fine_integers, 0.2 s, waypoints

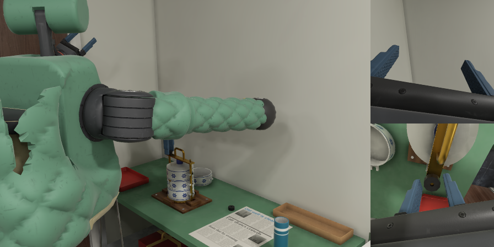R 750 32 217, 0 0 -100, -100 -6 0, 38. L 655 376 732, 71 -36 60, -20 -93 -32, 110. Camera -752 -838 819, 85 45 -27, 45 -89 -3
75016,3239,21707,22881,-21527,9,3774,65475,37628,73171,12471,-5905,27650,11000

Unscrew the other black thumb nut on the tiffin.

75086,3222,21731,22861,-21536,11,165,65505,37616,73170,12465,-5902,27640,11000
